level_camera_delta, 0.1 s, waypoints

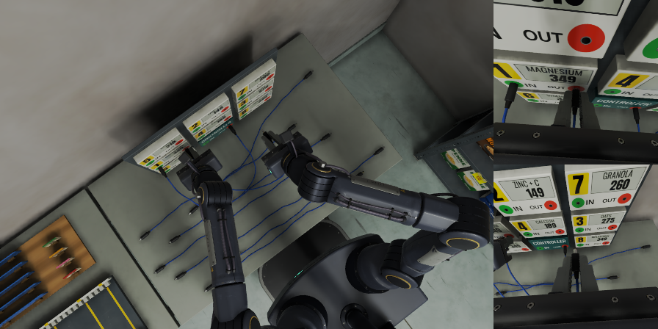R 42 974 190, -42 71 57, 80 0 59, 11. L -182 1084 165, -41 72 56, 81 0 59, 10. Base. Camera 1260, -2 99 12, 100 2 0

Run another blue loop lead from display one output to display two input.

R499501501500500500489 L494499507502500501490 B501500500
